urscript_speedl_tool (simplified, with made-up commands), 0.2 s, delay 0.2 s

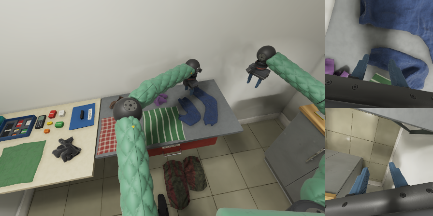R 519 734 805, 0 100 0, -60 0 80, 47. L 122 789 826, -4 100 7, 48 8 -88, 45. Base. Camera 1645, -6 75 65, 100 7 0

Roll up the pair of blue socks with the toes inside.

right: speedl(in_tool([0.004, 0.002, -0.002, 0.00, 0.00, 0.00]), a=5)
right: rq_move(147)
left: speedl(in_tool([-0.018, 0.010, -0.005, -0.04, 0.02, 0.02]), a=5)
left: rq_move(150)
set_base([0.000, 0.000, 0.00])
